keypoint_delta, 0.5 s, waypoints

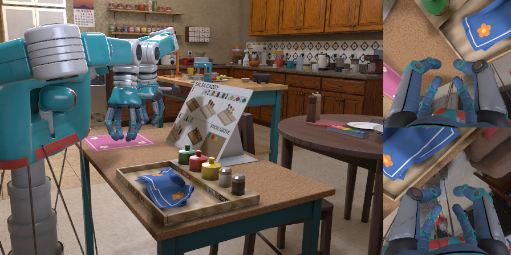R -172 221 903, -2 99 -14, -82 -10 -56, 30, tips 0 -22 123, 22 0 123, 0 22 124, -22 0 123. L -132 224 1130, 2 99 16, 56 12 -82, 30, tips 0 22 124, 22 0 124, 0 -21 123, -22 0 123. Base. Camera 1183, 0 21 98, 100 -1 0

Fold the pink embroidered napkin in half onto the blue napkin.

R499500501t500500500i501500500m500500500r500500500 L499499502503501496498500503t500500500i500500500m500500500r499500500 B501492593
